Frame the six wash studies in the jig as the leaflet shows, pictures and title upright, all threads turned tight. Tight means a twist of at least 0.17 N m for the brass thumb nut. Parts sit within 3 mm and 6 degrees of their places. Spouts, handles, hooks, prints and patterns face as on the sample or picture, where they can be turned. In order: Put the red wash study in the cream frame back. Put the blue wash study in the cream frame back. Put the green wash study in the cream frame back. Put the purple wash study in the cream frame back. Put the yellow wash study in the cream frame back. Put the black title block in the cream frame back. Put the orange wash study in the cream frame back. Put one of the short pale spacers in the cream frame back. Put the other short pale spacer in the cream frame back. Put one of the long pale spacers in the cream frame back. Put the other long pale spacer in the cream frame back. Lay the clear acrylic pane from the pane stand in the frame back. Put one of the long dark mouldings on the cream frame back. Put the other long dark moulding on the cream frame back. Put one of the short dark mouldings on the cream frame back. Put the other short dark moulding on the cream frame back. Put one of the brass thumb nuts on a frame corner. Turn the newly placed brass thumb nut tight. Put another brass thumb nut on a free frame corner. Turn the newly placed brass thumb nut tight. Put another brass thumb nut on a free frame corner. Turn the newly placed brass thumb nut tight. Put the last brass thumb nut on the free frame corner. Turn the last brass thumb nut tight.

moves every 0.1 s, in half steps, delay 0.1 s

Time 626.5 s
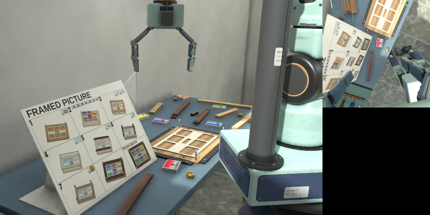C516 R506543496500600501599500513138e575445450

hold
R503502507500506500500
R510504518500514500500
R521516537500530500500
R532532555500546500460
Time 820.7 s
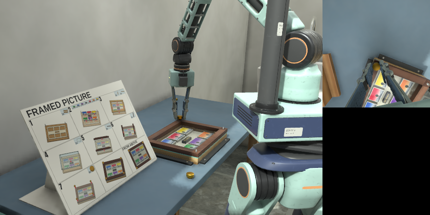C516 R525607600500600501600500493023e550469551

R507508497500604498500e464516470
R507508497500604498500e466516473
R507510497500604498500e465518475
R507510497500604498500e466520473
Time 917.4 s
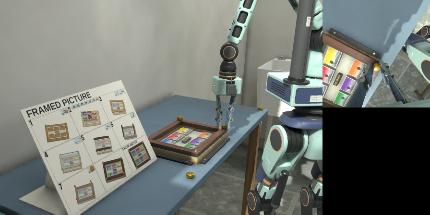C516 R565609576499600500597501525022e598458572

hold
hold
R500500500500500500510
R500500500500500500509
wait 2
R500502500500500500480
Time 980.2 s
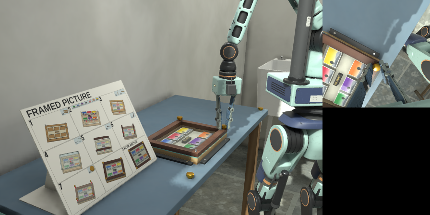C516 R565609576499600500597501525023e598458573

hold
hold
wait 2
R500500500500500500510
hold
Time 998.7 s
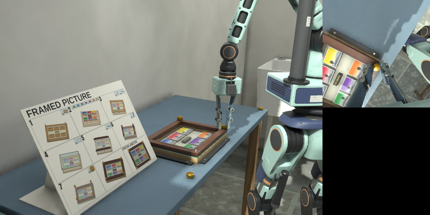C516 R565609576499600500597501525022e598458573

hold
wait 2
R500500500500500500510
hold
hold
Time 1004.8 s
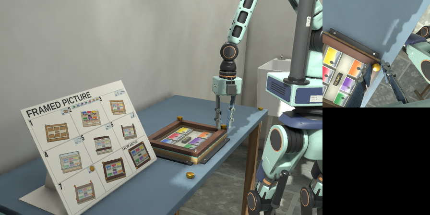C516 R565609576499600500597501525023e598458573

hold
hold
hold
hold
R500500500500500500510
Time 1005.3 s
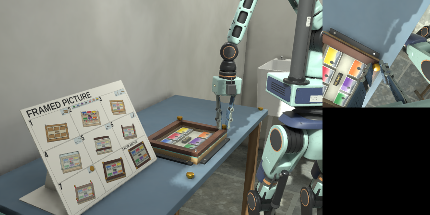C516 R565609576499600500597501525022e598458573

hold
hold
hold
R500502500500500500479
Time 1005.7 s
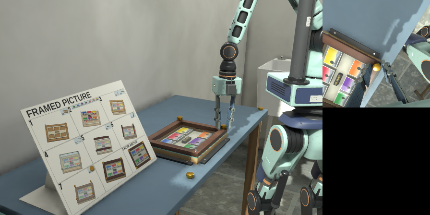C516 R565609576499600500597501525032e599458573

hold
hold
hold
hold
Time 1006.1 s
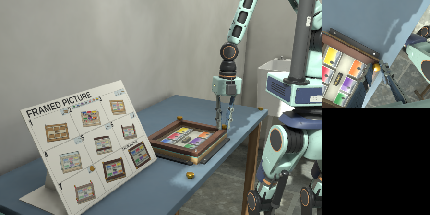C516 R565609576499600500597501525022e598458573

hold
hold
hold
R500500500500500500510
hold
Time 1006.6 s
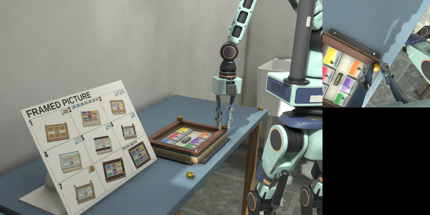C516 R565609576499600500597501525025e598458573

hold
hold
R500502500500500500479
hold
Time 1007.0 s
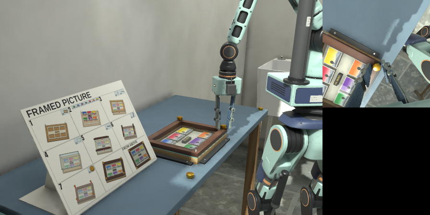C516 R565609576499600500597501525030e599458573

hold
hold
hold
hold
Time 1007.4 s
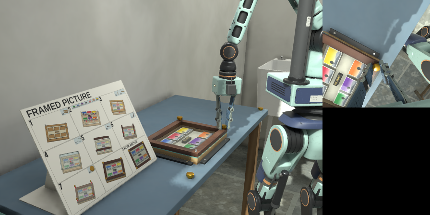C516 R565609576499600500597501525022e598458573

hold
hold
R500500500500500500510
hold
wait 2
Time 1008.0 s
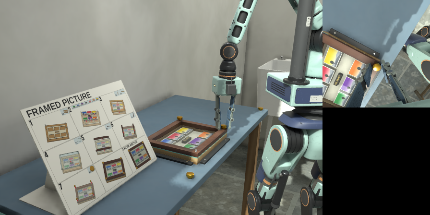C516 R565609576499600500597501525032e599458573

R500502500500500500480
hold
hold
hold
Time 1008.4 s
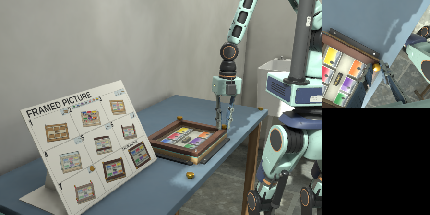C516 R565609576499600500597501525023e598458573

hold
hold
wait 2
R500500500500500500510
hold
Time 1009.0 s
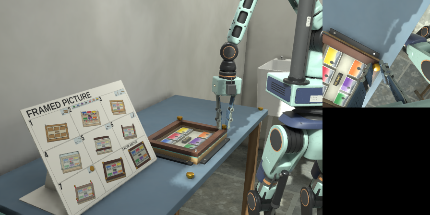C516 R565609576499600500597501525022e598458573

hold
hold
R500502500500500500479
hold
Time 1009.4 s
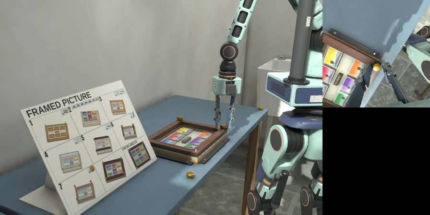C516 R564609576499600500597501525032e598458573

hold
hold
hold
hold
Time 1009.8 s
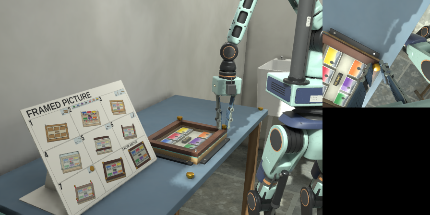C516 R565609576499600500597501525022e598458573

hold
hold
R500500498500500500510
hold
hold
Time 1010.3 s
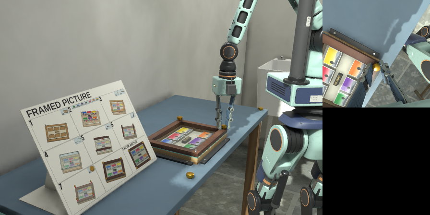C516 R565609576499600500597501525030e599458573

hold
R500502500500500500479
hold
hold
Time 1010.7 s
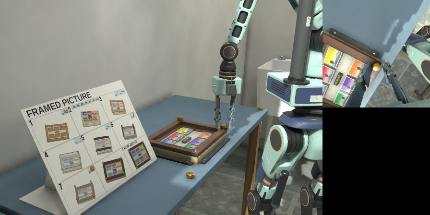C516 R565609576499600501597501525025e598458572

hold
hold
hold
hold
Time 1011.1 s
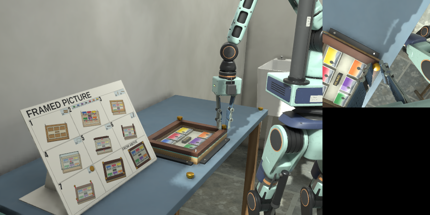C516 R565609576499600501597501525022e598458572

hold
R500500500500500500510
hold
hold
hold
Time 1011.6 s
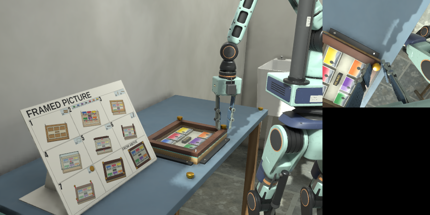C516 R565609576499600501597501525032e599458572

R500502500500500500479
hold
hold
hold
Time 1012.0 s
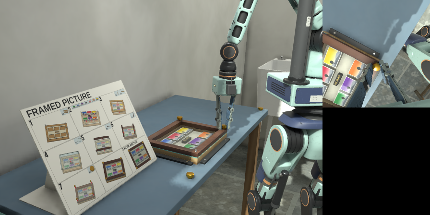C516 R565609576499600500597501525023e599458573

hold
hold
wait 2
R500500500500500500510
hold
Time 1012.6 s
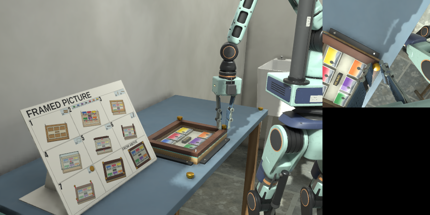C516 R565609576499600500597501525023e599458573

hold
hold
R500502500500500500479
hold
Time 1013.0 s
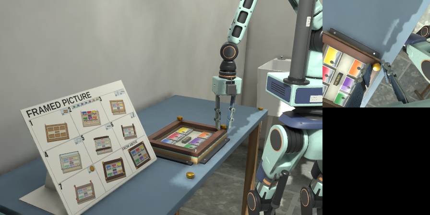C516 R565609576499600500597501525031e599458573

hold
hold
hold
hold
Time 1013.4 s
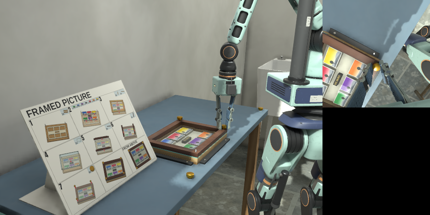C516 R565609576499600500597501525022e598458573

hold
hold
R500500500500500500510
hold
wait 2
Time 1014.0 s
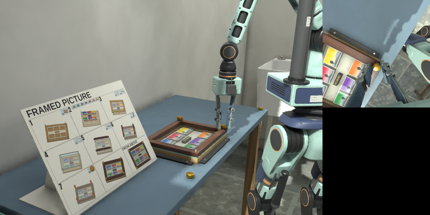C516 R565609576499600500597501525032e599458573

R500502500500500500479
hold
hold
hold
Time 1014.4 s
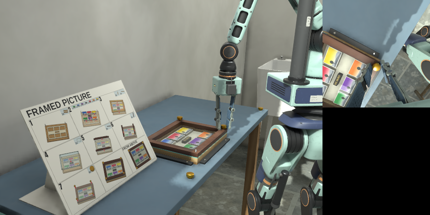C516 R565609576499600500597501525023e598458573

hold
hold
hold
hold
R500500500500500500510
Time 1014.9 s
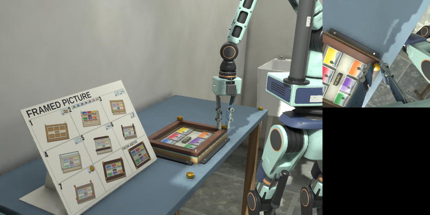C516 R565609576499600500597501525022e598458572

hold
hold
hold
R500502500500500500479
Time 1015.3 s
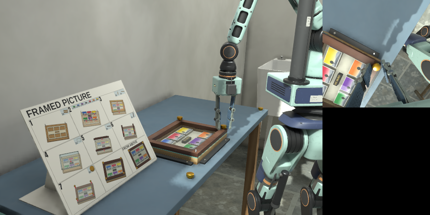C516 R565609576499600500597501525032e599458573

hold
hold
hold
hold
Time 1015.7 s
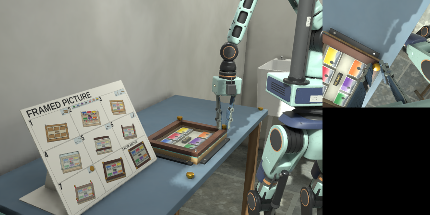C516 R565609576499600501597501525022e598458572

hold
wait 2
R500500500500500500510
hold
hold
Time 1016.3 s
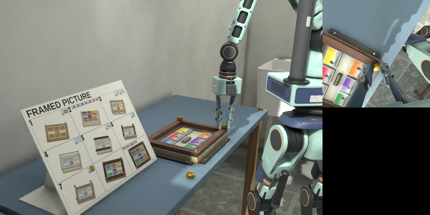C516 R565609576499600501597500525025e599458572

hold
R498502500500500500480
hold
hold
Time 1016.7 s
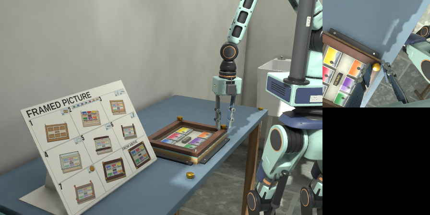C516 R565609576499600500597501525029e598458572

hold
hold
hold
hold
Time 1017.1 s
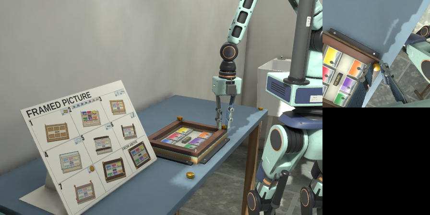C516 R565609576499600501597501525022e598458572

hold
R500500500500500500510
hold
hold
hold
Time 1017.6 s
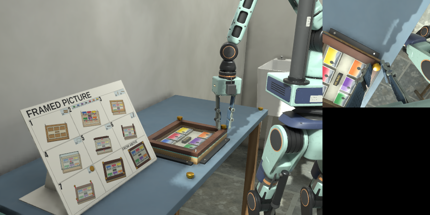C516 R565609576499600501597501525032e599458572

R500502500500500500479
hold
hold
hold
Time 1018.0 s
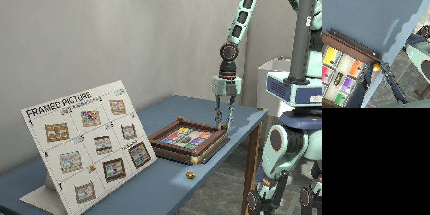C516 R565609576499600501597501525023e598458573

hold
hold
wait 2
R500500500500500500510
hold
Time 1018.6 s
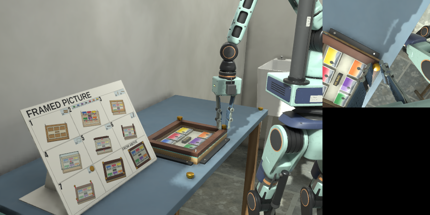C516 R565609576499600501597501525022e598458572

hold
hold
R500502500500500500479
hold
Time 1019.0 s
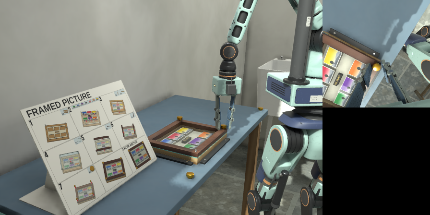C516 R565609576499600501597501525032e599458573

hold
hold
hold
hold
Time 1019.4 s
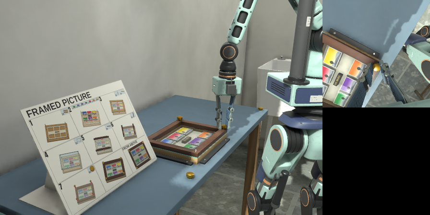C516 R565609576499600501597501525022e598458572

hold
hold
R500500500500500500510
hold
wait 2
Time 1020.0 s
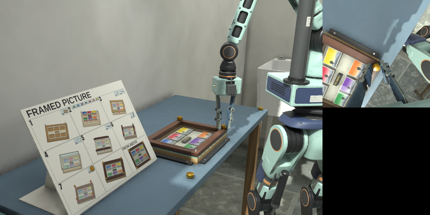C516 R565609576499600501597501525033e599458573

R498502500500500500479
hold
hold
hold
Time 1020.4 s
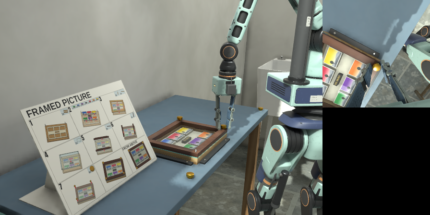C516 R565609576499600501597500525023e598458573

hold
hold
hold
hold
R500500500500500500510
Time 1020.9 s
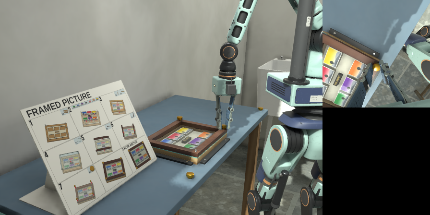C516 R565609576499600501597500525022e598458572

hold
hold
hold
R500502500500500500479
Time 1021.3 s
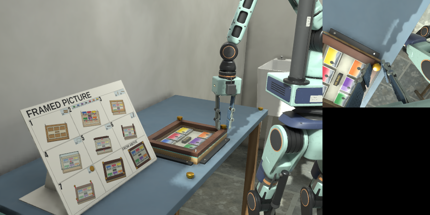C516 R565609576499600501597501525032e599458573

hold
hold
hold
hold
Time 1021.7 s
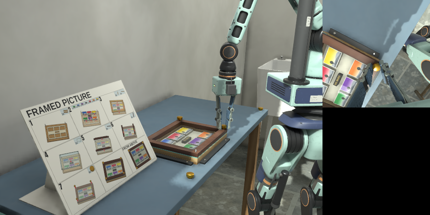C516 R565609576499600501597501524023e598458573

hold
hold
hold
R500500500500500500510
R500500500500500500509
